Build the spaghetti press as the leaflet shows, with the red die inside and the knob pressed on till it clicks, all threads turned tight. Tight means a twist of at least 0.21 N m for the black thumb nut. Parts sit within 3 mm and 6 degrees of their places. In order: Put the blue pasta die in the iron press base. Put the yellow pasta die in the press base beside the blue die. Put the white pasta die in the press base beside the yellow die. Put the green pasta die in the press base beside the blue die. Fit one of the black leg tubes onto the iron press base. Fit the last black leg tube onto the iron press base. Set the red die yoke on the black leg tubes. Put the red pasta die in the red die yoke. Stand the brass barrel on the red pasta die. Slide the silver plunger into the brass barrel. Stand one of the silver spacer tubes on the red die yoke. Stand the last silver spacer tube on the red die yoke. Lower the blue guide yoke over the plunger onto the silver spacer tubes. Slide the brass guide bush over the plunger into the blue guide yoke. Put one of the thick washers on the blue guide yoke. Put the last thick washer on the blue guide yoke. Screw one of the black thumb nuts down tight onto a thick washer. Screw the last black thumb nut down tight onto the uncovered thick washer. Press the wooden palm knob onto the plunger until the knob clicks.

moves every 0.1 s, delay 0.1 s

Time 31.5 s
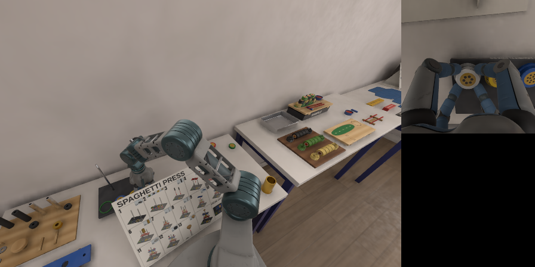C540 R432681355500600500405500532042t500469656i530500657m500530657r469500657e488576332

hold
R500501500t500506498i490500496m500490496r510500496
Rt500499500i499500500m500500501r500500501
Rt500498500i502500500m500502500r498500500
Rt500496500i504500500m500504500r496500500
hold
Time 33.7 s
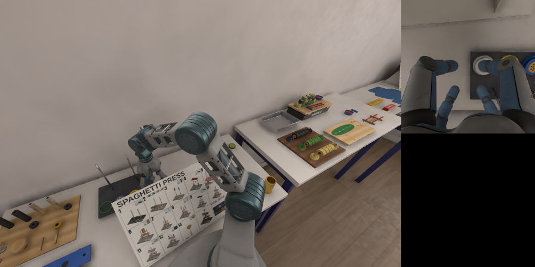C540 R446666363499600500405499532060t500460657i540500657m500540657r460500657e504567332

R546491529
R546494530
R546496531
R545498532e526503508
R545500532e523504510
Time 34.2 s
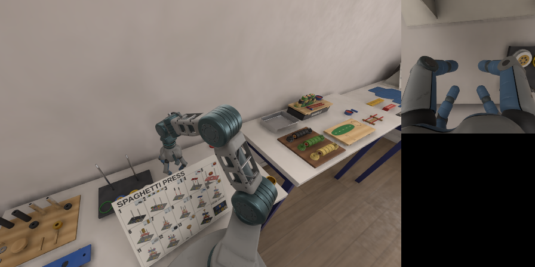C540 R470662379499600500405499532060t500460657i540500657m500540657r460500657e519565336

R545501531e521502510
R543503532e519503511
R544504533e519505512
R545504533e518507514
R544505532e518508514
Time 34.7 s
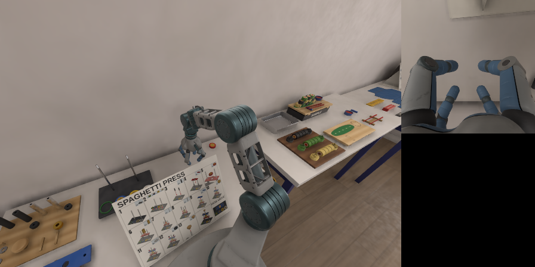C540 R494664396500600499405500532060t500460657i540500657m500540657r460500657e530568342

R544505532
R545506532
R545507532
R544508531
R544508531
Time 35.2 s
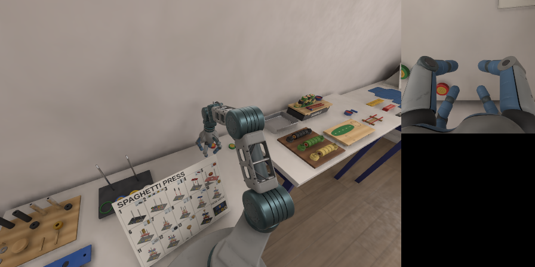C540 R518668413499600499405500532060t500460657i540500657m500540657r460500657e539574351

R544509531
R544510531
R544511530
R544512530e518527519
R540513528
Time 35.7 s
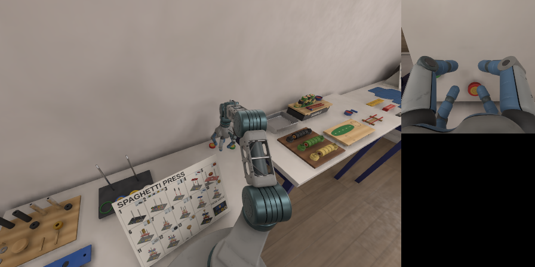C540 R542673429499600499405500532060t500460657i540500657m500540657r460500657e548585363

R536513524
R527514519
R519513513
R509509507501500499500
hold
